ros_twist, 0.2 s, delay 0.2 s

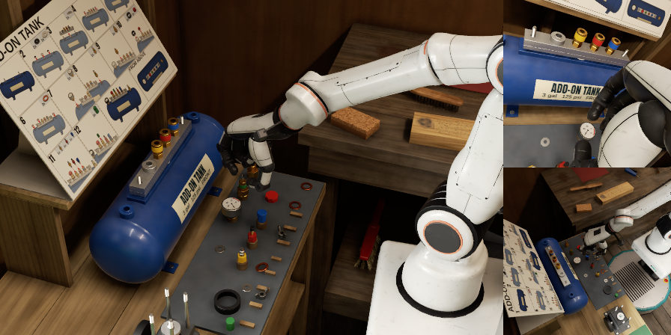R 496 -130 214, 8 13 -99, 82 -57 -1, 18, tips 24 39 155, 24 95 156, 9 62 106, -14 57 94, -30 56 84. Base. Camera 187 1088 1263, 18 -76 -63, -97 -24 1

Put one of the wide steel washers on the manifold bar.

twist: {linear: {x: 0.052, y: 0.014, z: -0.071}, angular: {x: -0.12, y: 0.09, z: -0.33}}
gripper: {position: 0.018}
thumb: {thumb_x: 0.000, thumb_y: 0.000, thumb_z: 0.000}
index: {index_x: 0.000, index_y: 0.000, index_z: 0.000}
middle: {middle_x: 0.000, middle_y: 0.000, middle_z: 0.000}
ring: {ring_x: 0.000, ring_y: 0.000, ring_z: 0.000}
little: {little_x: 0.000, little_y: 0.000, little_z: 0.000}
cmd_vel: {linear: {x: 0.000, y: 0.000}, angular: {z: 0.00}}
